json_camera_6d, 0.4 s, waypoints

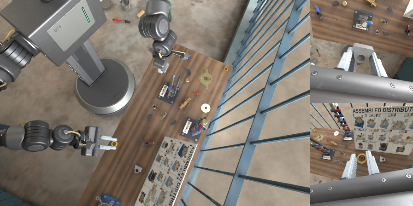R -172 168 868, 76 22 61, -7 96 -26, 23. L 37 -170 970, 0 26 97, -43 87 -23, 41. Base. Camera 2016, 0 -25 -97
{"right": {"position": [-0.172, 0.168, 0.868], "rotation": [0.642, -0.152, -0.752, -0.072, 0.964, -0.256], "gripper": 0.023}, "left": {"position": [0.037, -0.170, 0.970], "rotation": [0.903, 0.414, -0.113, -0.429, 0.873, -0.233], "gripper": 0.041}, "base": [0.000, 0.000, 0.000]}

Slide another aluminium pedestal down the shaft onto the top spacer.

{"right": {"position": [-0.172, 0.168, 0.868], "rotation": [0.642, -0.151, -0.752, -0.073, 0.964, -0.256], "gripper": 0.001}, "left": {"position": [0.083, -0.146, 0.992], "rotation": [0.907, 0.408, -0.108, -0.422, 0.876, -0.233], "gripper": 0.038}, "base": [0.000, 0.000, 0.000]}
